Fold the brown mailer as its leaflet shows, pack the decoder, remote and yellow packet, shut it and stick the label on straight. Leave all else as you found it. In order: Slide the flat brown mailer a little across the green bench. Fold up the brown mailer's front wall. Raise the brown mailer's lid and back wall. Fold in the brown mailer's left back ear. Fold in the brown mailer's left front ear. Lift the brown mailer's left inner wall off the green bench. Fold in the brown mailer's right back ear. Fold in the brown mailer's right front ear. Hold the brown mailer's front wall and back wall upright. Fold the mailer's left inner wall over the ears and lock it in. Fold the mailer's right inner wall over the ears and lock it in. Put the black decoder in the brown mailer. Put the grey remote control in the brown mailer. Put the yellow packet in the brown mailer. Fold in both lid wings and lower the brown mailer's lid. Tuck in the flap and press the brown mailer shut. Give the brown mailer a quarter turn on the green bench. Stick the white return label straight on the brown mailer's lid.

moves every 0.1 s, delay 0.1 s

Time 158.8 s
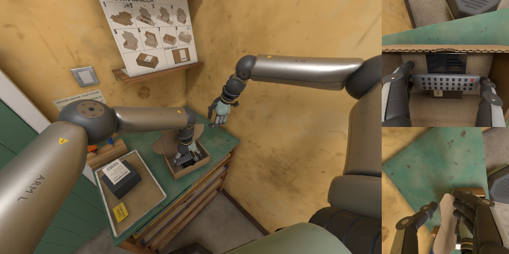C542 R527606383473594522537531412030t500475645i523523647m500523647r477522647e600527315 L495651352502600504410503457126t500581642i523427646m500421643r477422644e444545302 E484541

Lt500503498m500497498r500496498
hold
Li500497498r500499499
Li500498499
hold
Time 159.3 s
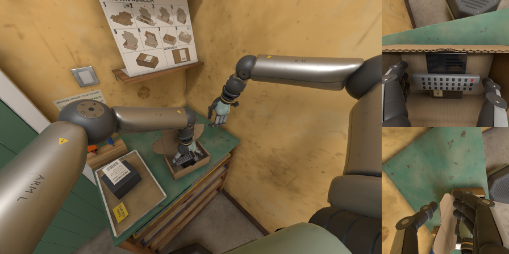C542 R527606383473594522537531412030t500475645i523523647m500523647r477522647e600527315 L494651352502600504410503457126t500583641i523419643m500419642r477419643e444545302 E484541

Lt500499501
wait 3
L499490499
L500479499t500497502i500501501r500502501
L501468497500501500500t500493503i500505503m500503502r500505503e502478496
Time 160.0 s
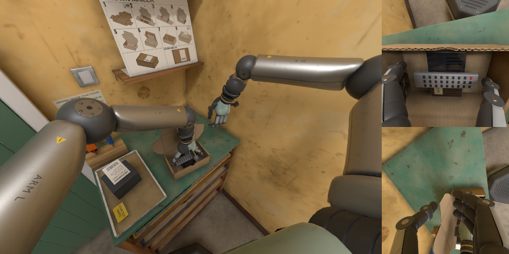C542 R527606383473594522537531412030t500475645i523523647m500523647r477522647e600527315 L495645352502600504410503457126t500582642i523419643m500419642r477420643e443543302 E484541

L499462494500503500500t500490503i500508504m500507504r500509504
L490464483500512500500t500489502i500511503m500510504r500511503
L479472470499520500500i500512502m500511503r500511502
L468480464499521500500t500498500i500510500m500510501r500510500
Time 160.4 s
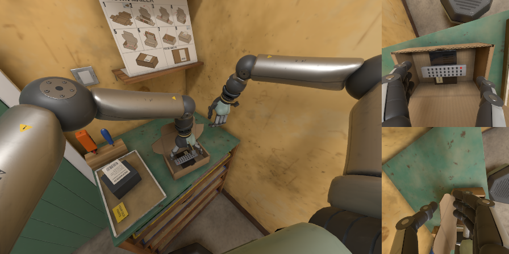C542 R527606383473594522537531412030t500475645i523523647m500523647r477522647e599527315 L490632345502600503404503473124t500571645i523431647m500428646r477431647e435530299 E484541

L462486464499519500500t500501500i500509500m500509500r500509500
L460490465499518500500t500500501i500509500m500510500r500510500e459481484
L459491464499518500500t500496500i500510500m500510500r500510500
L460493464499517500500t500492500i500511500m500511500r500511500
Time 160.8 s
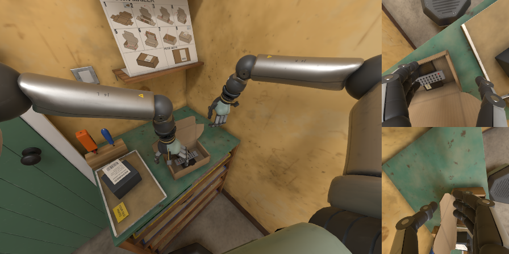C542 R528606383473594522537531412030t500475645i523523647m500523647r477522647e600527315 L474627331503600502400503501112t500570645i523442647m500441647r477443647e416521291 E484541

L459494465499517501500t500489500i500505500m500505500r500505500
L458496466499517501500t500489500i500505500m500505500r500504500e464489476
L458497465499517500500t500489500m500504500e464490473
L458498465499517500500t500491500i500501500m500501500r500501500
